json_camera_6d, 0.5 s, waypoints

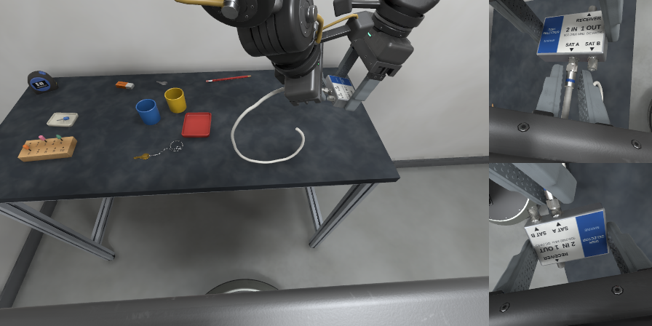R 201 -145 462, -21 57 79, -5 -82 57, 74. L 146 -143 450, 52 12 84, -7 99 -10, 18. Camera 1343, 0 -57 -82
{"right": {"position": [0.201, -0.145, 0.462], "rotation": [-0.975, -0.079, -0.206, -0.054, -0.819, 0.571], "gripper": 0.074}, "left": {"position": [0.146, -0.143, 0.450], "rotation": [0.851, 0.006, -0.525, -0.069, 0.993, -0.100], "gripper": 0.018}}

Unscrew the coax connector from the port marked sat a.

{"right": {"position": [0.201, -0.146, 0.462], "rotation": [-0.975, -0.080, -0.207, -0.054, -0.819, 0.571], "gripper": 0.065}, "left": {"position": [0.148, -0.142, 0.451], "rotation": [0.783, 0.466, -0.411, -0.203, 0.817, 0.540], "gripper": 0.000}}
